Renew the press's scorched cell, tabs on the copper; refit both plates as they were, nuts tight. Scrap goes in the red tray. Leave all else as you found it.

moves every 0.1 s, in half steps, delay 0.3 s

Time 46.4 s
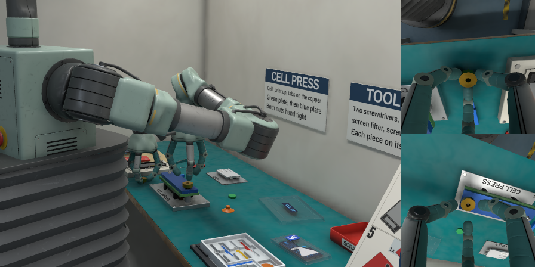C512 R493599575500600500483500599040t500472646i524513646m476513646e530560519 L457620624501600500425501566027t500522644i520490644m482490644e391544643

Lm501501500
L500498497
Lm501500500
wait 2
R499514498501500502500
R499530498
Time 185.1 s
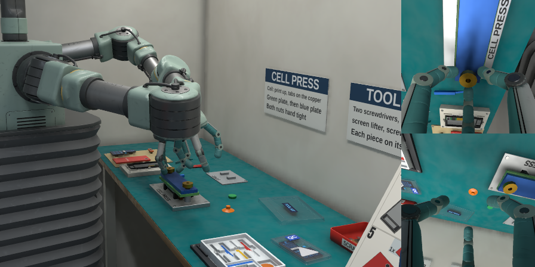C512 R503586556536593508492495600070t500457646i537521646m463522647e488541483 L478607609500600500459500409037t500527647i523487647m477487646e438517658

L497498500500350500500
L497498500502350499500
L497498500502352499500
L497498500500352500500
L496498501500352500500
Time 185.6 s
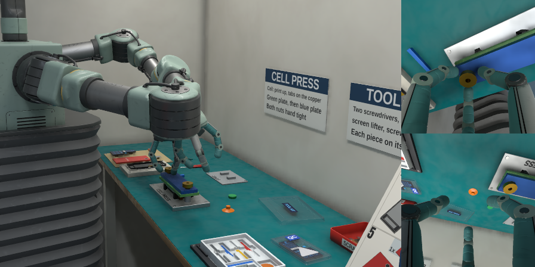C512 R503586556536593508492495600070t500457646i537521646m463522647e488541483 L478607609500600500557500418037t500527647i523487646m477487646e438518659

L497498503500350500500
L496496501500350500500
L497496500500350500500
L497496500500352500500
L497498500500352500500
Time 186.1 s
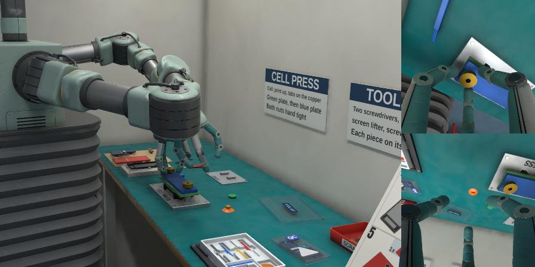C512 R503586556536593508492495600070t500457646i537521646m463522647e488541483 L478607609500600500600500507037t500527647i523487646m477487646e437521660

L498498501500352500500t500491500i493504500m507503501
L498498501500350500500t500497500i498501500m501500500
L497498503500376500500t500495498i494504498m506503498
L497498500500420500500t500494500i496502500m505503500
Lt500495500m503502500
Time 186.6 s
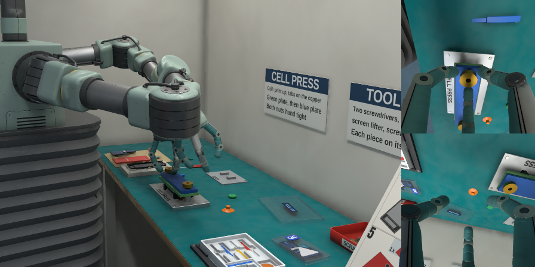C512 R503586556536593508492495600070t500457646i537521646m463522647e488541483 L478607609500600500545500589035t500525647i522487647m478488646e437524662

Lt500501500i499500500m499500500
Lt500498498i494502497m504503497
Lt500494496i490505494m509506495
L497498500500508500500t500494497i492504496m508505496
L497496500499546498500i493503497
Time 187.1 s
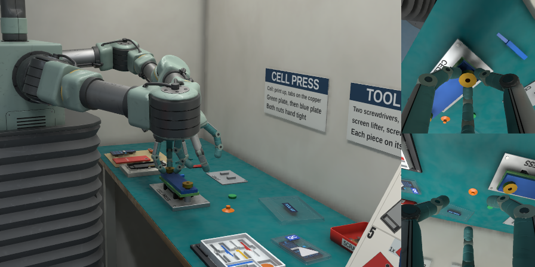C512 R503586556536593508492495600070t500457646i537521646m463522647e488541483 L479606609500600500491500600026t500520647i519490647m481489647e437526662

L496496501500590497500m506504497
L496496501500626497500
L497496500502642499500i494504497m507503497
L497496500500648500500
L497496500500650500500
